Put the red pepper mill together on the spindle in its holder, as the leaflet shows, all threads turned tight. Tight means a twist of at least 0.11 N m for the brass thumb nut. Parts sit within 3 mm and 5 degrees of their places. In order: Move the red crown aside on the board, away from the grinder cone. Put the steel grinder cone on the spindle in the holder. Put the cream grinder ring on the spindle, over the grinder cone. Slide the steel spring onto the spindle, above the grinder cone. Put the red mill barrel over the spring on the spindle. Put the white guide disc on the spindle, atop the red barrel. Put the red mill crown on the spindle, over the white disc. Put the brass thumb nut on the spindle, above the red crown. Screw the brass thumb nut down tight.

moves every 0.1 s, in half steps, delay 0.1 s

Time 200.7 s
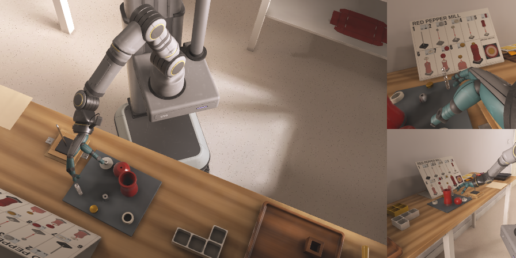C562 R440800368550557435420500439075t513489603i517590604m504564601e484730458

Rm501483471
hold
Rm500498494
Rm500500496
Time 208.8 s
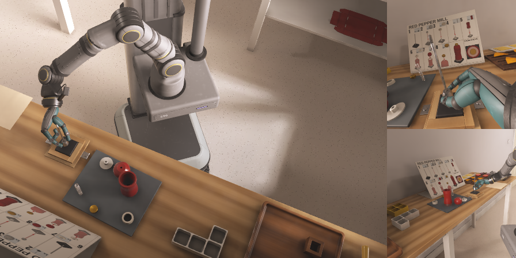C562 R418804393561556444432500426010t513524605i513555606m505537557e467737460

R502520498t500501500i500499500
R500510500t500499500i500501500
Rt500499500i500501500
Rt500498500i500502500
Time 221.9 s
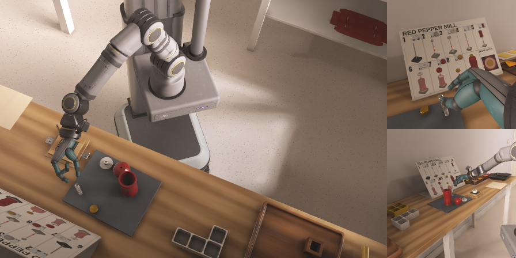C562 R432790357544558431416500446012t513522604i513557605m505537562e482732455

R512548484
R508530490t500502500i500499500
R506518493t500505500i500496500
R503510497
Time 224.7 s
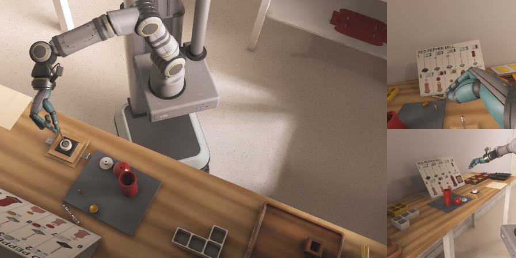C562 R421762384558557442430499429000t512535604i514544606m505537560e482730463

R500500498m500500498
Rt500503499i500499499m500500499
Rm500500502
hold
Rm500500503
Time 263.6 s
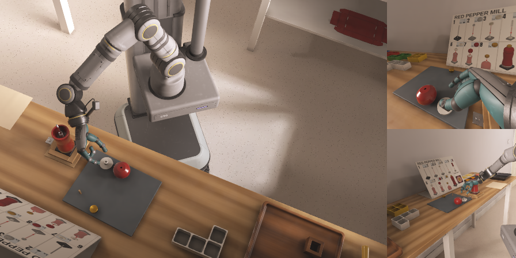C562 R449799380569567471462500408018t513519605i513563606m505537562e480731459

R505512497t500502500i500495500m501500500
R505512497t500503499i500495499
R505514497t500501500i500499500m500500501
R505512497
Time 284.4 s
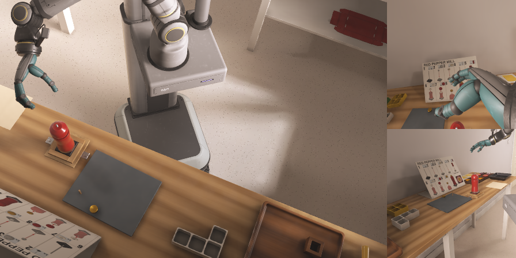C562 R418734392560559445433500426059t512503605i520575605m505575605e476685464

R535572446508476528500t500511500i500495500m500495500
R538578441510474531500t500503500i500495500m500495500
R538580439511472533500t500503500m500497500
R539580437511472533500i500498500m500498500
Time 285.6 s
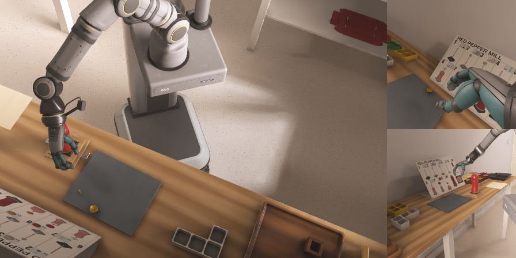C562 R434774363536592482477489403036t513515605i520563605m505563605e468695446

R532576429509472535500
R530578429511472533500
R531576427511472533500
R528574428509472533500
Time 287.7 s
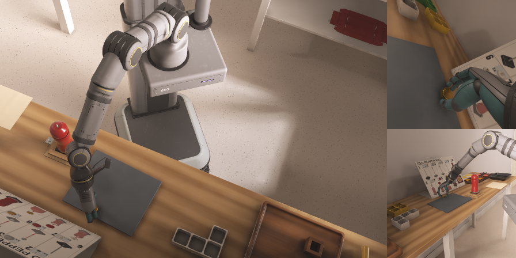C562 R447809338499600500515500401028t513519605i520560605m505559605e469718422

Rt500504500i500495500m500495500
Rt500505500i500495500m500495500
Rt500500499i499500500m500495500
R500498498t500504499i499498499m500499499
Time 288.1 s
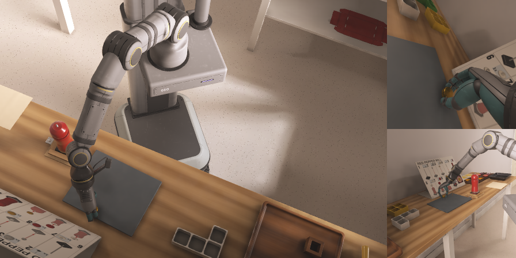C562 R447809339499600500515500401020t513522605i520555606m505554606e469718422

R500486500t501509498i499497499m500498498
R497472503t501511497i500496499m500498498
R493454515500488500500m500496499
R486444528500476500500i500495499
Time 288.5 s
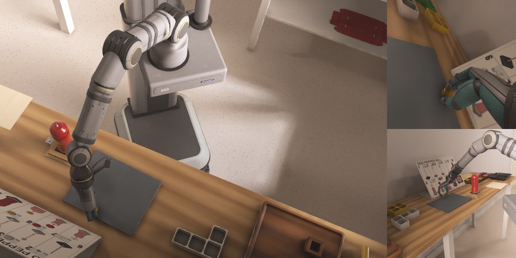C562 R446808339499600500515500401019t513523604i520555605m505554605e469717423

R477438540500464500500t500509498m500495498
R474438545502458500500i499494499
R473438549502454500500t500510498i499494498m499494498
R473440549502454498500m499495498
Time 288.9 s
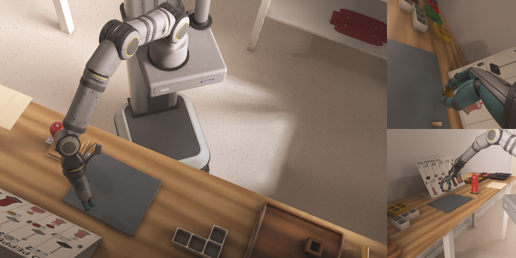C562 R443798344499600500532500405018t513523604i521554606m506553605e467712427

R472442553500454498500
R470444553500454498500
R472444553500454500500
R472446553500452500500
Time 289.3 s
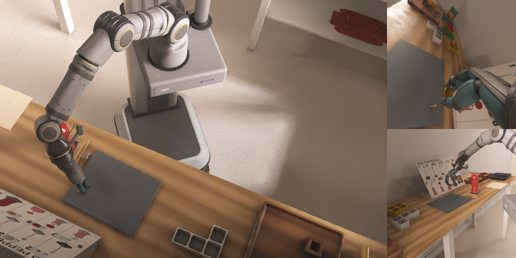C562 R438788353500600500557500418018t512523604i521554605m505553605e463710432

R471448555500452500500
R469448557502454500500
R468450559502454500500
R470452559502454500500
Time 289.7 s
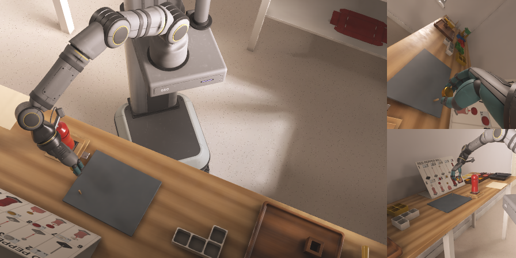C562 R433778363499600499577500437018t512523604i521554605m505553605e460711435

R470456561500454498500
R470458561500454498500
R470462559502458500500
R474468552502462500500
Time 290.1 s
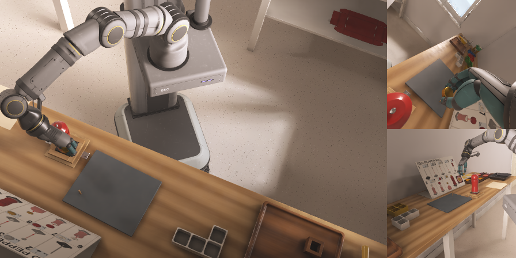C562 R428770373500600499592500460018t512523604i521554605m505553605e456713436

R484480533502476500500
hold
R499498504
hold
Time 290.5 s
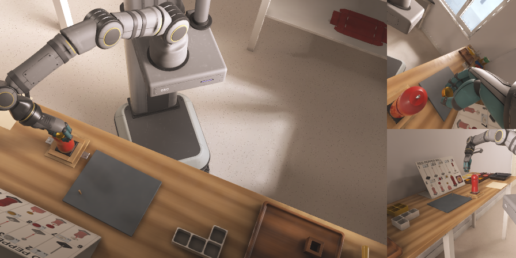C562 R424766380500600500597500476018t512523604i521554605m505553605e455715437

hold
R496500509
R491500521500498500500
R482500537
R477502548
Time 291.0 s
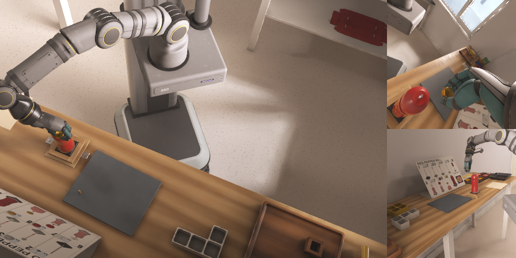C562 R423766382500600500597500477018t512523604i521554605m505553605e454715438

R474502552
R477502546
R485506529t502511497
R493512515
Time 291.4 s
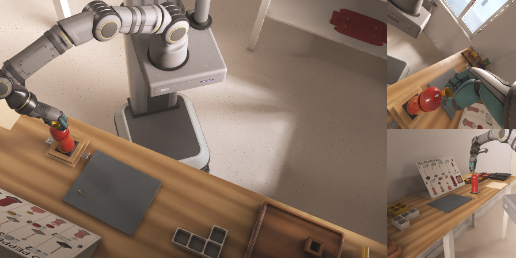C562 R419767390500600500597500477018t512523604i521554605m505553605e453712442

R499516504
R500516500
R500514498
R500514498500504500500
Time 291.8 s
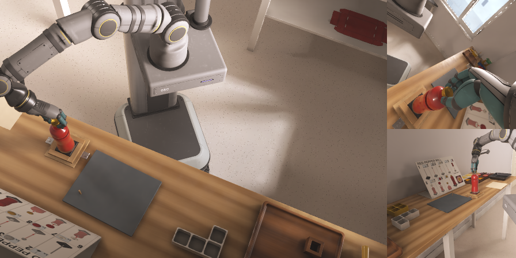C562 R418769392500600500597500477018t513523604i521554605m505553605e453712443

R500510500500516500500
R502504500500536500500
R502500500500570500500
R502500500500604500500
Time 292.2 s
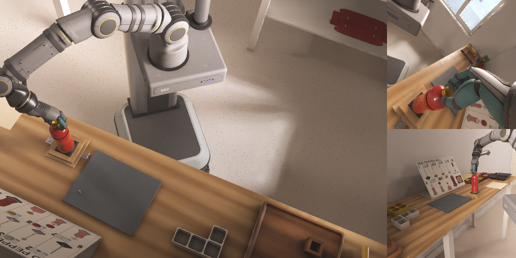C562 R418771392500600500595500469018t513523604i521554605m505553605e453710444

R502500502500626500500
R503500503500634500500
R503500503500636500500
R503500503500636500500
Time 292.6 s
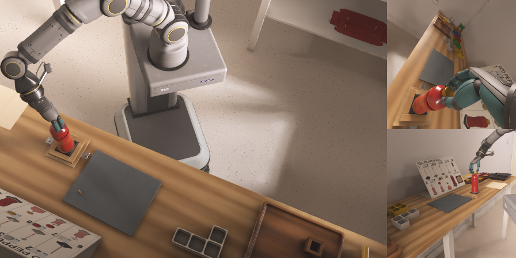C562 R418771392500600500556500417018t513523604i521554605m505553605e462696452

R503500503500636500500
R504500501500634502500
R504500501500618502500
R504500499500600502500
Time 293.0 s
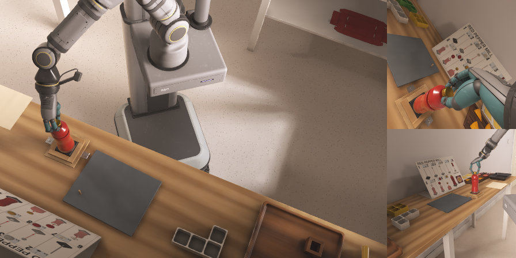C562 R418771393500600501479501402018t513523604i521554605m505553605e477686457

R505502497498586502500
R505502495498582500500
R505502495498580500500
R503502495500580500500
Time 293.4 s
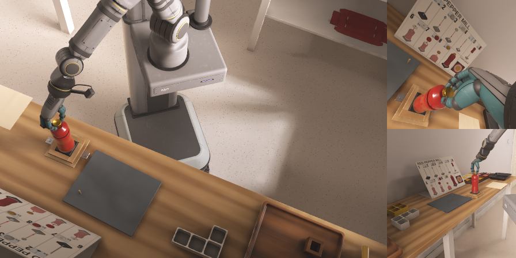C562 R419771393500600500430500429018t513523604i521554605m505553605e487683456

R501502494502586502500e576526418
R501500494502602502500
R501498494502620502500
R501498494501632504500t501510498i498493499m501495499
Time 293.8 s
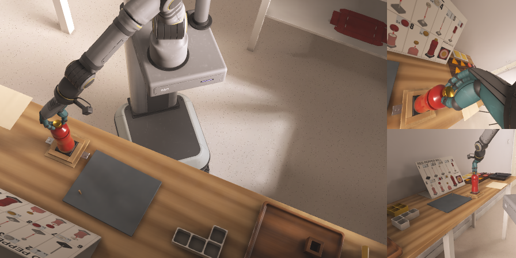C562 R419772393501600499404501472017t513524604i521554605m505553605e498687444

R501498494502636502500
R504500493502636502500
R501500494502636500500
R501502494502634500500
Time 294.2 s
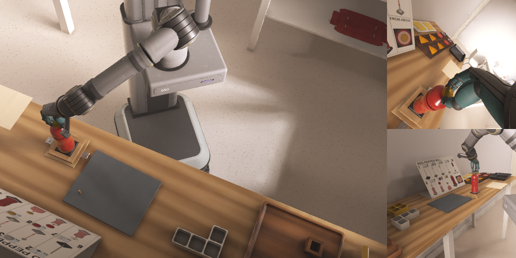C562 R419771392500600499413500549018t512523605i520554606m506553605e505702425

R501502496502626500500
R500502498502604498500
R500502498500576498500t501507499i499496499m500497499
R500502498500546498500t500502500i500499500m500499500
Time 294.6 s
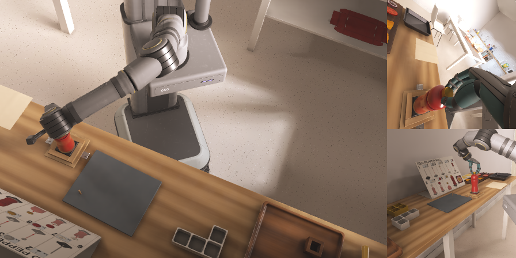C562 R419771392499600500470499595018t512523605i520554606m506553605e492717415

R500502498498524500500t500499500i500501500m500501500
R502500498498510500500t500499500i500501500m500501500
Rt500498500i500502500m500502500
R500500498t500497500i500502500m500502500
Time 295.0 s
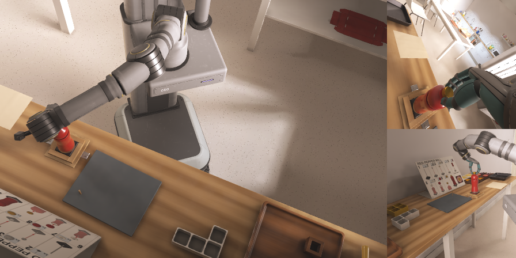C562 R419771392499600500491500600021t512522605i520556606m506555606e485721414

Rt500496499i499505499m500506499
Rt501497500
Rt501499500m499504499
R500498500500498500500i500501500m499501500
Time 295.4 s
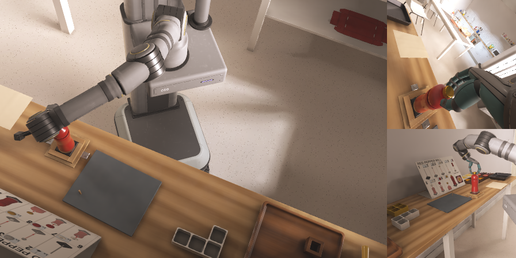C562 R419771391499600500491500600029t512518604i520560605m506560605e485721414

R500498500500480500500i501499500m500499500
R500498500502454500500
R502498500502422500500i500499500
R502498500500396500500
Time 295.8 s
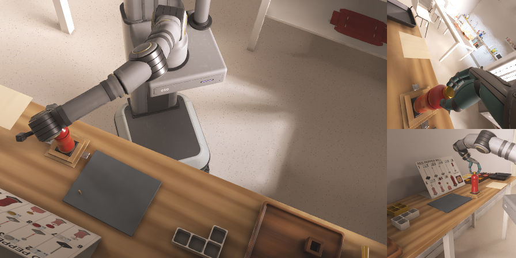C562 R419771391500600500475500597030t513518605i520560605m506561605e492717415

R500498502500380500500
R500498502500374500500
R500498502502372500500
R502500500502372500500
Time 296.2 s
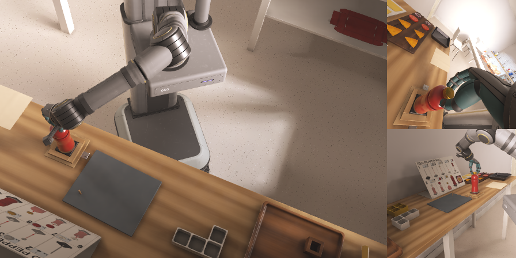C562 R418771392500600500425500566029t513518605i520560605m506560605e503706421

R502500500500372500500
R500502498500374500500
R500500500500386500500
R500498500500402502500
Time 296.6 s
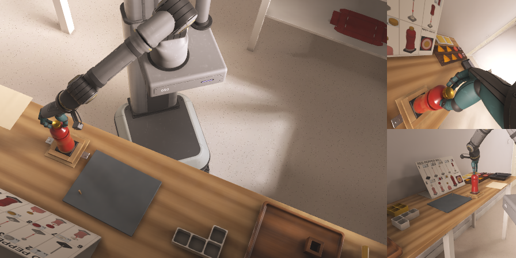C562 R419771392501600501400501496029t513518605i520560605m506560605e503691436

R500496498498412502500
R498496498498418500500
R496494499498422500500
R496494499500422500500
